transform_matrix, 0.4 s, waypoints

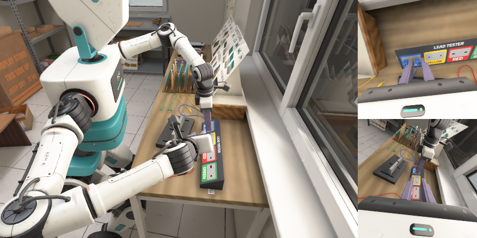R 438 -201 166, 32 82 -47, 93 -17 33, 25. L 510 -27 64, 15 -2 -99, -16 -99 0, 25. Base. Camera 337 -744 657, 4 79 -61, 100 -6 0
right matrix: -0.192 0.927 0.321 0.438 0.540 -0.173 0.824 -0.201 0.819 0.332 -0.467 0.166; gripper: 0.025
left matrix: 0.975 -0.164 0.150 0.510 -0.162 -0.986 -0.020 -0.027 0.151 -0.005 -0.989 0.064; gripper: 0.025
base: 0.000 0.000 0.000

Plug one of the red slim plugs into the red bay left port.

left matrix: 0.975 -0.163 0.151 0.465 -0.162 -0.987 -0.021 -0.019 0.152 -0.004 -0.988 0.166
